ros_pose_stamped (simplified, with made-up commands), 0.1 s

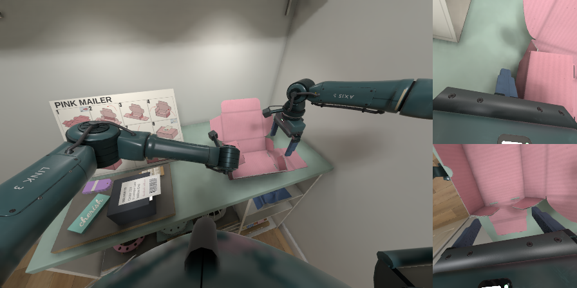R 520 -288 109, 0 0 -100, 99 11 0, 110. L 506 -35 41, 65 9 -76, 15 -99 0, 0. Base. Camera 112 -6 494, 73 -5 -68, -7 -100 0
right_pose: {position: {x: 0.5198, y: -0.2881, z: 0.1088}, orientation: {x: -0.667, y: -0.745, z: 0.002, w: 0.001}}
right_gripper: {position: 0.1100}
left_pose: {position: {x: 0.5065, y: -0.0352, z: 0.0413}, orientation: {x: -0.934, y: -0.070, z: -0.349, w: 0.024}}
left_gripper: {position: 0.0000}
base: {forward: 0.0000, left: 0.0000, turn_left: 0.000}

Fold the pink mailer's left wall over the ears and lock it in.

right_pose: {position: {x: 0.5201, y: -0.2883, z: 0.1084}, orientation: {x: -0.667, y: -0.745, z: 0.002, w: 0.001}}
left_pose: {position: {x: 0.5073, y: -0.0337, z: 0.0386}, orientation: {x: -0.933, y: -0.070, z: -0.351, w: 0.031}}
left_gripper: {position: 0.0034}
base: {forward: -0.0001, left: -0.0001, turn_left: 0.000}
